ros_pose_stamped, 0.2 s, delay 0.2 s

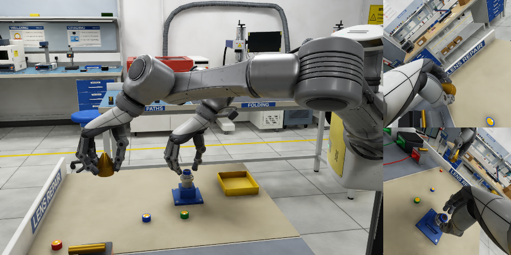R 570 249 913, 0 0 -100, 86 51 0, 32, tips 15 27 134, 25 74 136, 7 75 135, -11 75 131. L 719 440 987, 0 0 -100, -98 -21 0, 30, tips 15 -28 134, 25 -72 136, 7 -75 135, -11 -67 131. Camera 396 1100 1282, 18 -94 -28, -98 -18 0
right_pose: {position: {x: 0.5702, y: 0.2486, z: 0.9127}, orientation: {x: 0.493, y: 0.870, z: 0.001, w: 0.000}}
right_gripper: {position: 0.0321}
right_thumb: {thumb_x: 0.0146, thumb_y: 0.0265, thumb_z: 0.1340}
right_index: {index_x: 0.0247, index_y: 0.0744, index_z: 0.1357}
right_middle: {middle_x: 0.0066, middle_y: 0.0753, middle_z: 0.1354}
right_ring: {ring_x: -0.0112, ring_y: 0.0752, ring_z: 0.1313}
left_pose: {position: {x: 0.7191, y: 0.4397, z: 0.9865}, orientation: {x: -0.778, y: 0.628, z: -0.001, w: 0.001}}
left_gripper: {position: 0.0296}
left_thumb: {thumb_x: 0.0148, thumb_y: -0.0279, thumb_z: 0.1340}
left_index: {index_x: 0.0255, index_y: -0.0722, index_z: 0.1355}
left_middle: {middle_x: 0.0069, middle_y: -0.0752, middle_z: 0.1353}
left_ring: {ring_x: -0.0111, ring_y: -0.0671, ring_z: 0.1315}

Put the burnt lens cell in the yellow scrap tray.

right_pose: {position: {x: 0.5700, y: 0.2485, z: 0.9066}, orientation: {x: 0.492, y: 0.870, z: 0.001, w: 0.000}}
right_gripper: {position: 0.0319}
right_thumb: {thumb_x: 0.0148, thumb_y: 0.0268, thumb_z: 0.1347}
right_middle: {middle_x: 0.0063, middle_y: 0.0756, middle_z: 0.1353}
right_ring: {ring_x: -0.0112, ring_y: 0.0751, ring_z: 0.1314}
left_pose: {position: {x: 0.7189, y: 0.4396, z: 0.9870}, orientation: {x: -0.778, y: 0.628, z: -0.001, w: 0.001}}
left_gripper: {position: 0.0144}
left_thumb: {thumb_x: 0.0138, thumb_y: -0.0543, thumb_z: 0.1255}
left_index: {index_x: 0.0232, index_y: -0.0563, index_z: 0.1305}
left_middle: {middle_x: 0.0059, middle_y: -0.0642, middle_z: 0.1313}
